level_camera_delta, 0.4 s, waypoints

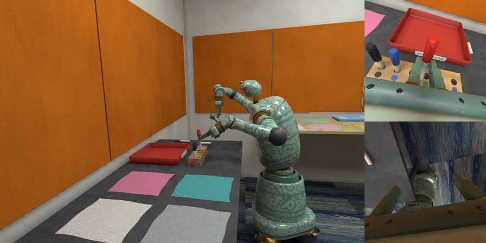R 291 301 1978, 0 100 0, 23 0 97, 110. L 97 356 1442, -86 48 20, 23 0 97, 16. Base. Camera 493, -1 17 99, 100 5 0

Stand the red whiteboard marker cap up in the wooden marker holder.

R500500500500500500500 L488505474502500510484
